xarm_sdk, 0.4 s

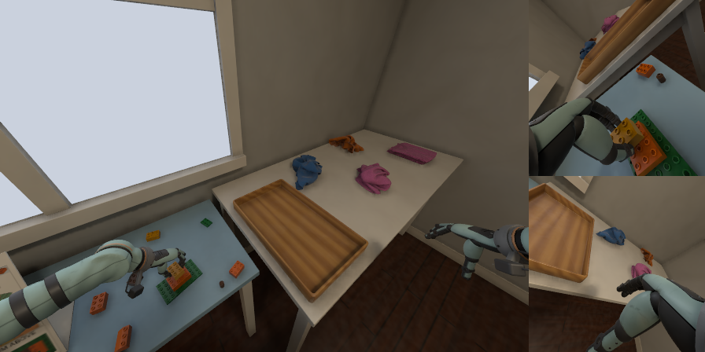R 378 -439 257, 0 0 -100, 100 0 0, 81, tips 13 -10 103, 18 89 104, 3 90 105. L 446 283 69, 0 0 -100, -78 62 0, 26, tips 13 -19 105, 17 -58 105, 3 -58 105. Base. Head -1 28. Camera 148 -1 649, 82 -1 -58, -1 -100 0
right.set_servo_cartesian([378.3, -439.2, 257.4, 179.9, -0.1, 90.1])
right.set_gripper_position(850)
right.move_thumb(12.6, -10.3, 103.3)
right.move_index(17.8, 89.0, 104.3)
right.move_middle(3.4, 89.6, 105.3)
left.set_servo_cartesian([446.4, 283.3, 68.6, 179.9, 0.0, -128.6])
left.set_gripper_position(273)
left.move_thumb(12.8, -19.3, 104.6)
left.move_index(17.4, -57.5, 105.3)
left.move_middle(3.1, -58.1, 105.2)
base.move(0.0, 0.0, 0.0)
head.move(-0.8, 28.1)

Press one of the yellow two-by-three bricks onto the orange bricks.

right.set_servo_cartesian([379.1, -439.3, 256.9, 180.0, -0.2, 90.1])
left.set_servo_cartesian([443.3, 286.5, 58.1, 179.9, -0.1, -131.6])
left.set_gripper_position(120)
left.move_thumb(15.5, -45.4, 96.3)
left.move_index(16.9, -39.9, 99.5)
left.move_middle(3.5, -48.8, 102.2)
